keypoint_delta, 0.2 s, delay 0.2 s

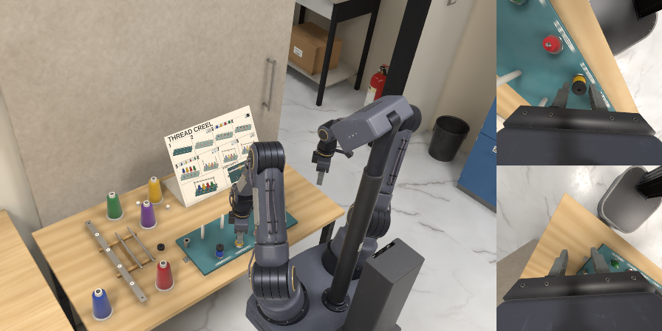R 363 1256 1446, 0 100 0, -20 0 -98, 44. L 59 1370 1227, 0 100 0, 1 0 -100, 37. Base. Camera 1436, 4 64 77, 100 -7 0

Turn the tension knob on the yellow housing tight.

R500500500 L501500500542500519455499479
